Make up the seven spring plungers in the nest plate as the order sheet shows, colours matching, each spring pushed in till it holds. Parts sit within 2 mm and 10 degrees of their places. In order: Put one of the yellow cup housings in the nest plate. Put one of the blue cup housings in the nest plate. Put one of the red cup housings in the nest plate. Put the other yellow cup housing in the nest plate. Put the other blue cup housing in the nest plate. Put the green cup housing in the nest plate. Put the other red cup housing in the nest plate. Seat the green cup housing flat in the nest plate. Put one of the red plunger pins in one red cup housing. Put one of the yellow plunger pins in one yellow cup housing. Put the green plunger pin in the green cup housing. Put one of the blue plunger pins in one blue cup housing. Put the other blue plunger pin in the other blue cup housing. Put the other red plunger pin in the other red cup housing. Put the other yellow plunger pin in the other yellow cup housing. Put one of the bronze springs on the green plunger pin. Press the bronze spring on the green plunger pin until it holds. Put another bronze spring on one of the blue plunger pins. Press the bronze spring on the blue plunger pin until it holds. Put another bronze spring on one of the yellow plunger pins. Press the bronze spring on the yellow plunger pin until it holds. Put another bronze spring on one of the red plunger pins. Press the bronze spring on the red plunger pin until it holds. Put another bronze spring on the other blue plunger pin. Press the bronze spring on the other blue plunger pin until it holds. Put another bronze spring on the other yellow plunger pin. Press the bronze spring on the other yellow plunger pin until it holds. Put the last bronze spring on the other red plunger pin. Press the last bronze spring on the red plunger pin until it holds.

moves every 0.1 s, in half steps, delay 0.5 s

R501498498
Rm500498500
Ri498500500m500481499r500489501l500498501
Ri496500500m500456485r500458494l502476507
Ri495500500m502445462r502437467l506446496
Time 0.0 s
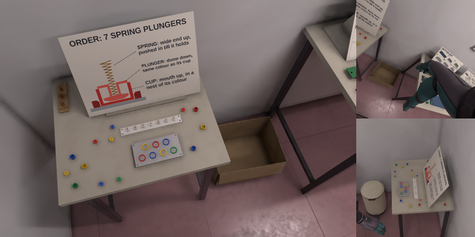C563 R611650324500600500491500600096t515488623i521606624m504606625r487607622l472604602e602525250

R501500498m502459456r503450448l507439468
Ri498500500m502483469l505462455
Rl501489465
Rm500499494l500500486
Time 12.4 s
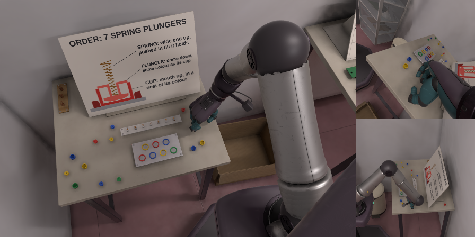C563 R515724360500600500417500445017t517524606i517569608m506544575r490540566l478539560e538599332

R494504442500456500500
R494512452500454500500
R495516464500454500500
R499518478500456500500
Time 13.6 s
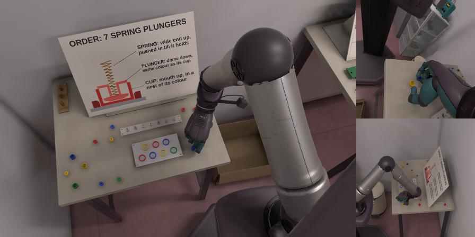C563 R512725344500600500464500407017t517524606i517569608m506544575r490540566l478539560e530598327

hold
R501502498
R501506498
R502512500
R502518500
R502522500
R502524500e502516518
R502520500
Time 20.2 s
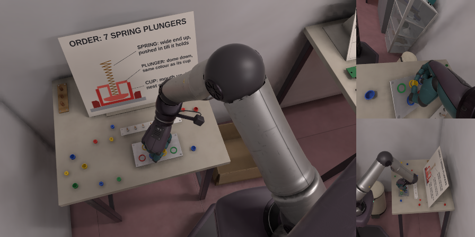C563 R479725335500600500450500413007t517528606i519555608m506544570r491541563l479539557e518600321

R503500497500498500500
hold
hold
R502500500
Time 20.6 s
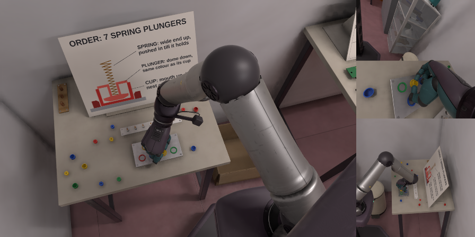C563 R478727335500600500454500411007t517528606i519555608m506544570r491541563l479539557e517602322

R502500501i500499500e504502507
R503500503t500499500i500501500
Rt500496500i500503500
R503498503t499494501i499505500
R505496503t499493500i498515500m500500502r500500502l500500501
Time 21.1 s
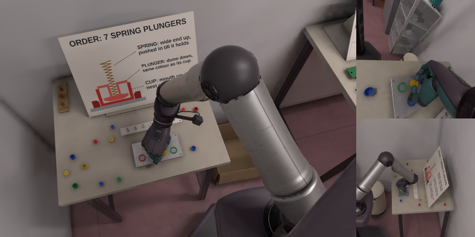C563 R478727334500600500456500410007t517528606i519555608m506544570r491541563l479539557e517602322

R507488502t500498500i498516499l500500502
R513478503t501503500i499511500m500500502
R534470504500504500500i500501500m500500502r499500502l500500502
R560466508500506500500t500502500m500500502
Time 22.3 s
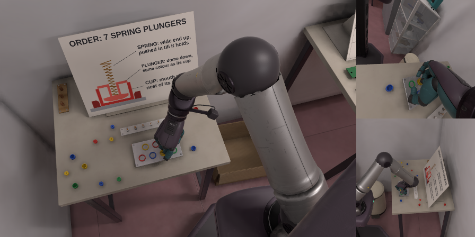C563 R491722338500600500452500412018t517524606i517570607m506544574r490540566l479539560e525596322

hold
hold
R502500500
hold
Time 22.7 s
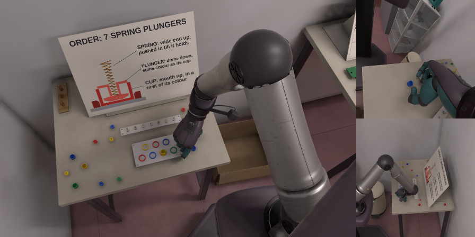C563 R504726340499600500448500415017t517524606i517570607m506544574r490540566l479539560e529597326

hold
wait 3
R501510498t500504500i500495500
R501518498
R501518498i501495500
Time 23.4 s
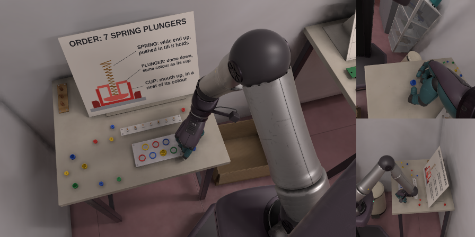C563 R504727340500600500447500415017t517524606i517570607m506544574r490540566l479539560e529598327

Rt501502500i501495500
Rt501502500i501495500
Rt500503500i500495500
Rt500503500i500495500
Rt500504500i501495500
Rt500500499i500499499
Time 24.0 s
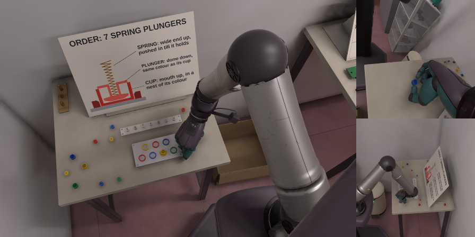C563 R504729340500600500447500415012t517527606i517565608m506544574r490540566l479539560e528599328

Rm500500499r500500498l500500499
Rm500500498l500500498
R502498500t500502500i500498500m500500497r500501498
R502488500r500501498l500500498
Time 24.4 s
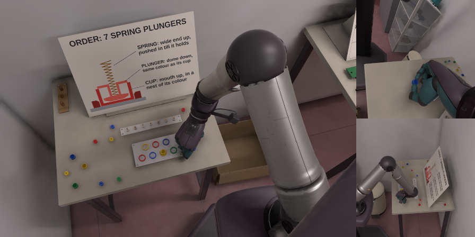C563 R504730340500600500447500415006t518530607i518559608m506544574r490540566l479539560e528600328

R498476500
R484460502m500500499
R467448508
R436454516e488488478
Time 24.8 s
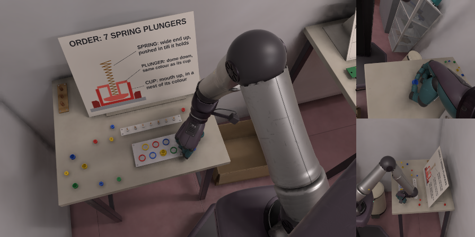C563 R504730340500600500447500415006t517530606i518559607m506544573r490540565l479539559e528600328

R413466521e477504489
R400482522e467520498
R408492521e464526503
R430500515e468524506
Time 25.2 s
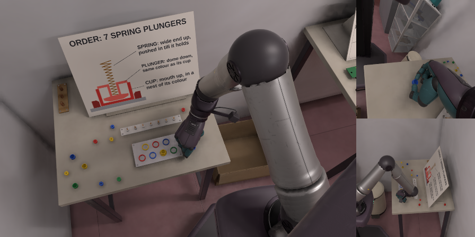C563 R504727340500600500447500415005t517531607i518559609m506544571r490541563l478539557e529598326

R451502510e477520506
R472502505e487512505
R488500501500502500500
hold
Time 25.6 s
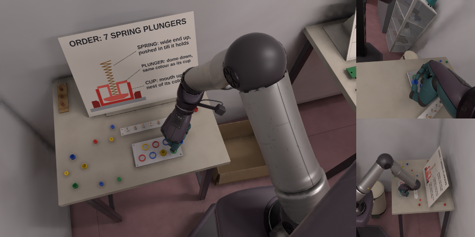C563 R492721343500600500447500415005t517531607i518559609m506544570r490541563l478539557e526597324

hold
hold
hold
hold
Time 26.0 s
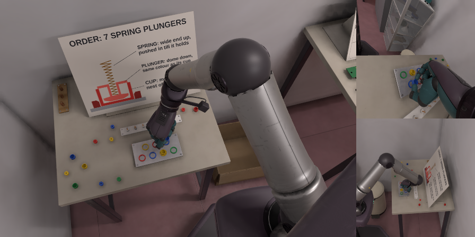C563 R482721345500600500447500415005t517531607i518559609m506544570r490541563l478539557e521600324

hold
R502506500
R501512498
R501520498
R500524498500498500500
R501522498500496500500
R501518498500492500500
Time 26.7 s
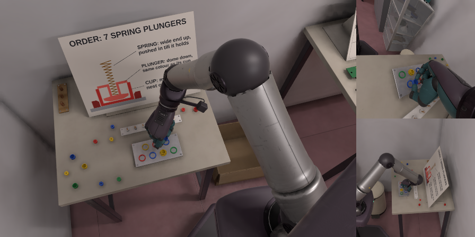C563 R481721345500600500446500416005t517531607i518559609m506544570r490541563l478539557e521601324

R502510500500490500500
R501508498500488500500
hold
hold
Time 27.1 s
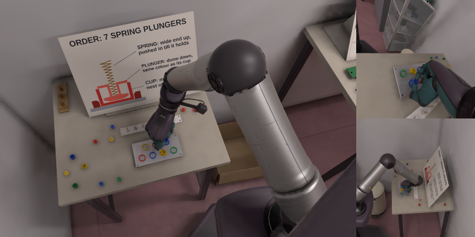C563 R481725345500600500447500415005t517531607i518559609m506544570r490541563l478539557e520602326

hold
hold
R502500500
R502498501t500500501i500499500
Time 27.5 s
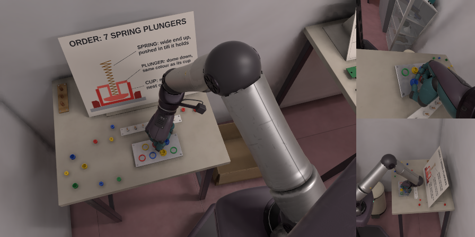C563 R481727345500600500451500413005t517531607i518559608m506544570r490541563l478539557e519605327

R505488503t500498500i500502500
R511476510502504501500t500495500i500505500
R528468528502508501500t499491500i499511499m500500501r500500501l500500501
R546466553500514500500m500500502r500500502l500500502
R569476578500516500500t500498500i499505500m500500503
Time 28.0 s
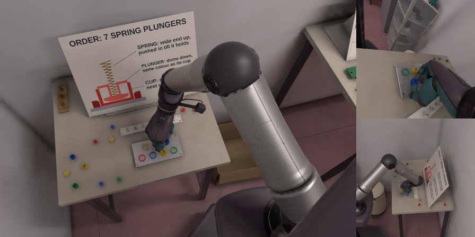C563 R481727345500600499452500412005t517531607i518559608m506544570r490541563l478539557e518605327

R584486599500518500500t500501499m500500503r500500502
R593494609500518500500l501500501
R596498612500520500500
R587510602500520500500e544536555
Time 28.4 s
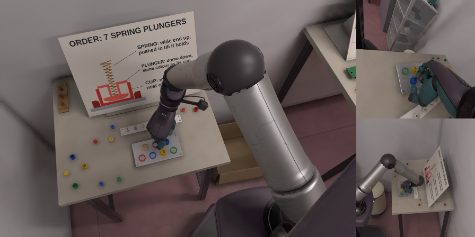C563 R483724348500600500450500413016t517524607i518567608m506544571r490541563l478539557e520603326

R577522586500520500500
R554530559500518500500r500499501
R531532534502518500500
R514524515
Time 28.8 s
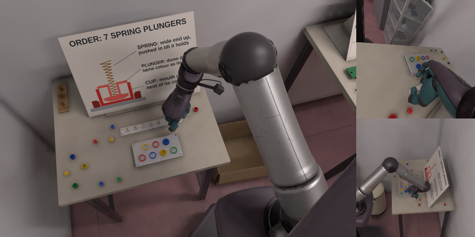C563 R496721364500600500442500419017t517524606i517569608m506544574r490541565l479539559e526604331

hold
hold
hold
hold
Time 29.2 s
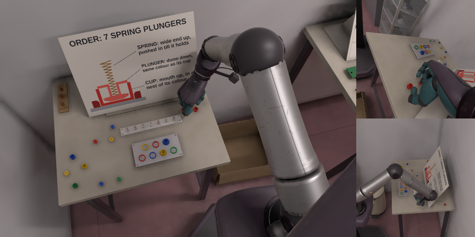C563 R507725377500600499433499425017t517524606i517569608m506544574r490540566l479539559e532610339

hold
R501498498
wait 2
R501508498t501505500i501495500
R501518498
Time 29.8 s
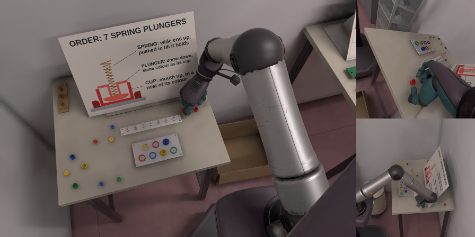C563 R508727378500600500430500428017t517524606i517569608m506544574r490540566l479539559e533612341

R501518498i501495500
Rt500502500i500495500
Ri500495500
Rt500502500i500495500
Rt500503500i501495500
Rt500504500i501495500
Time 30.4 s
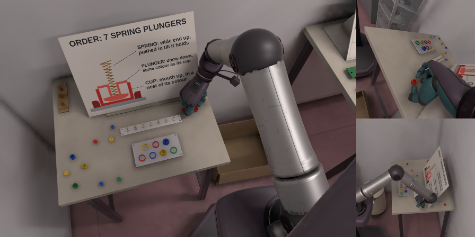C563 R508729378500600500430500428011t517528606i518565608m506544574r490540566l479539559e533612341

Rt500500499i500498499r500500499
Rm500500498r500501498l500500499
Rm500500497r500500497l500500498
R501498498i500499499
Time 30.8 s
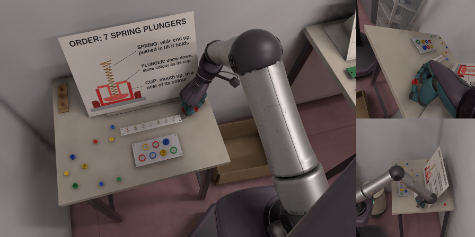C563 R508730378500600500430500428006t517530606i518560608m506544574r490540566l479539559e533613342

R501490498
R501480496m500500499r499501499l500500499
R496464491
R485454481
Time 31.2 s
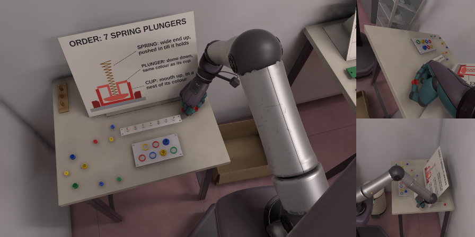C563 R508730378500600500430500428006t517530606i518559608m506544573r490540565l479539559e533613342

R464454463
R445462444
R426474426
R415486416
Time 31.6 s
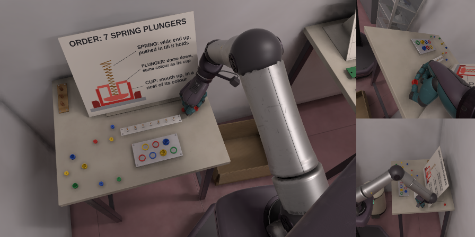C563 R508728378500600500430500428006t517530606i518559608m506544571r490540563l479539557e533612342

R410494409e469476458
R409498407
R412498410
R417498415
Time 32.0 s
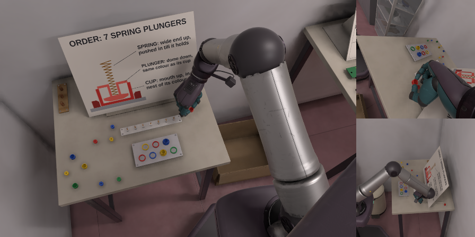C563 R502722372500600501430501428006t517530606i518559608m507544571r490541563l478539557e531607336

R428498425
R442498438
R458502455
R472502468
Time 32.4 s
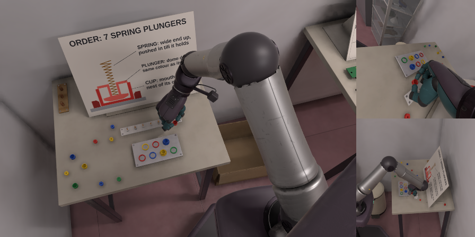C563 R487721358500600500430501428006t517530606i518559608m507544571r490541563l478539557e526602329

R485502481
hold
hold
hold
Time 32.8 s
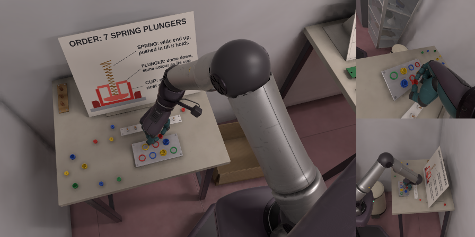C563 R475721346501600500430501428006t517530606i518559608m507544571r490541563l478539557e521600323

hold
hold
hold
hold
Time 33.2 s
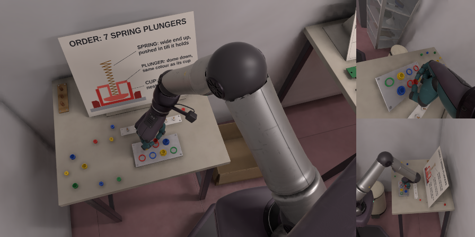C563 R472721343500600500430500428006t517530606i518559608m507544571r490541563l478539557e519600322

R500506498
R500512498
R500522498
R500524498
R500522498500496500500
R501514498500494500500
R501510498500490500500
R501506498500490502500
R502504500500492502500
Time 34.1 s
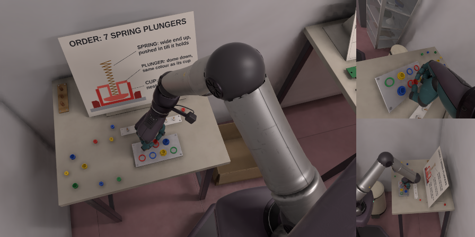C563 R472723343500600500430500428006t517530606i518559608m507544571r490541563l478539557e519601323

R502502500
R502500500500498500500
hold
hold
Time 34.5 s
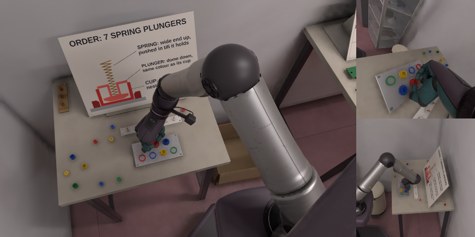C563 R472726343500600500432500426006t517530606i518559608m507544571r490541563l478539557e517603324

hold
R504496499i500499500
R500486500t500499500i500501500
R493476498t500496500i500503500
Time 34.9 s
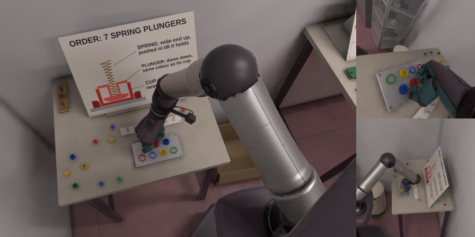C563 R472727343500600500435500424006t517530606i518559608m507544571r490541563l478539557e517604325

R470468489t499494500i499505500
R444466481500502500500t499492502i498510500m500500502r500500501l500500501
R413474472t500498501i499508500r500500502l500500502
R390484463500504500500m500500503e457518478
R375492459r500500502e450528479
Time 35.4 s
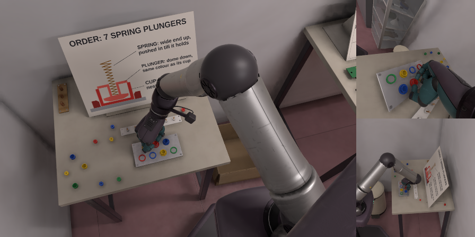C563 R472726343500600500435500424007t517530606i518559608m507544571r490541563l478539557e517604324

R368496458500504500500l501500501
R366498457500504502500
R366498457500504502500
R366498457500504502500
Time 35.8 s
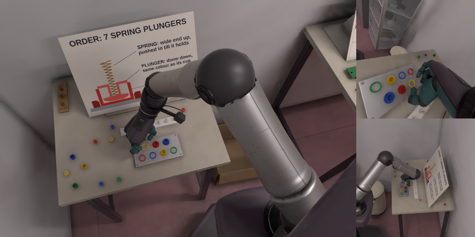C563 R462722341500600500435500424018t517523607i517569608m506544572r490541564l478539558e515602321

R370500458500504502500
R383510461500504502500
R403522466500504502500
R437530476500504502500
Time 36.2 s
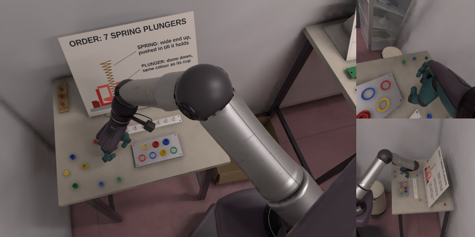C563 R441721334501600500433500426017t517524607i517569608m506544574r490541566l479539559e506607317

R464530486500504502500
R486522493
hold
hold
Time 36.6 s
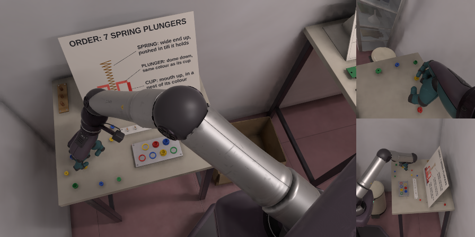C563 R420722328500600500432500427017t517525607i517569608m506544574r490541566l479539559e496616312

hold
hold
R502498500
hold
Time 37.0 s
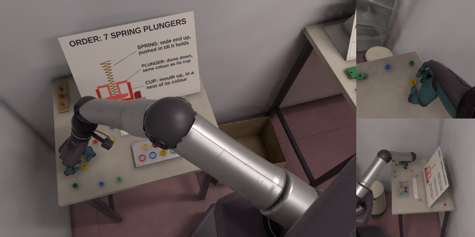C563 R414727326500600500430500429017t517525607i517569608m506544574r490541566l479539559e491623311

hold
R501508498t500505500i500495500
R501518498
R501518498i500495500
Ri500495500e500510508
Rt500501500i500495500
Rt500502500i500495500
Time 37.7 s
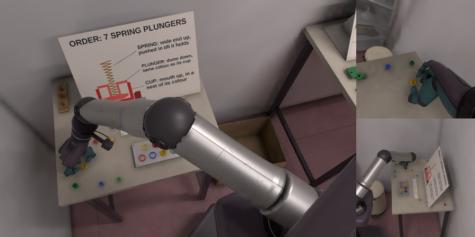C563 R413727326500600500430500429017t517525607i517569608m506544574r490541566l479539559e491623311

Rt501503500i501495500
Rt501504500i501495500
Rt500500499i500498499
Rm500500498r500500498l500500499
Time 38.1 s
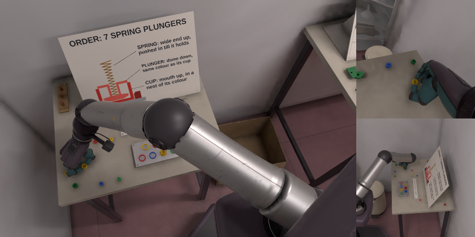C563 R413730326500600500430500428008t517530607i518563608m507544574r490541566l479539559e491625311

Rl500500498
R502496500t500503499i500498499m500500497r500500498
R502488500
R504478499
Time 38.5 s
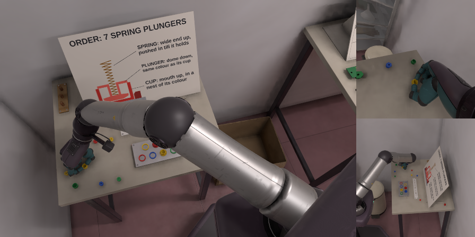C563 R413730326500600500430500429005t518531608i518559609m507544574r490541566l479539559e491625312

R515464501
R528452505
R555452515
R582462525
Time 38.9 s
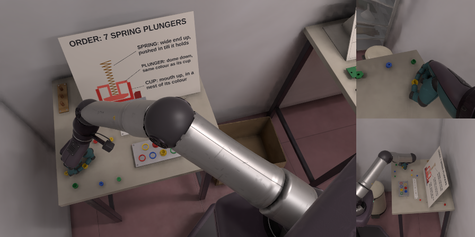C563 R413730326500600500430500429005t518531607i518559608m507544571r490541564l479539558e491625312

R607476531
R622488536
R628494536e561450528
R631498538e561456530
